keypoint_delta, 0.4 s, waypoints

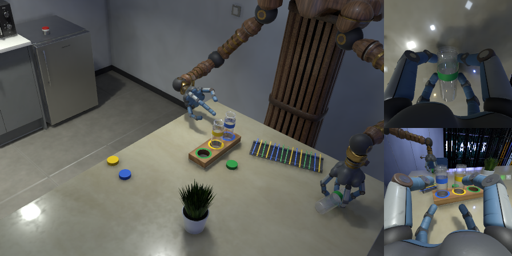R 136 994 1565, 53 0 -85, -60 70 -38, 97, tips 0 -58 179, 59 0 179, 0 58 179, -59 -1 179. L 685 1088 1071, 0 100 0, 98 0 -22, 65, tips 0 42 177, 42 -3 177, 5 -43 177, -44 5 177. Base. Camera 1123, 3 58 81, 100 -6 0

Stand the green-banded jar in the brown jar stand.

R500500500503497502498503498t500499499i500501499m500501500r500500500 L497478500483501508512499499t500485494i477507490m490524491r525489490 B500500500
